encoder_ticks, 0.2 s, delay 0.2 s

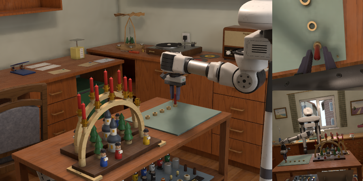R joints 3 94 101 71 82 82 28, 736 -383 63, 0 0 -100, 98 -18 0, 27. Torso joints 635. Base. Camera -143 1484 706, 50 -82 -28, -86 -51 -3
2083,3121,3195,2852,2982,2976,2365,27,635,0,0,2048

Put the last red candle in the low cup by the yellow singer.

2082,3121,3195,2852,2982,2975,2365,0,635,0,0,2048
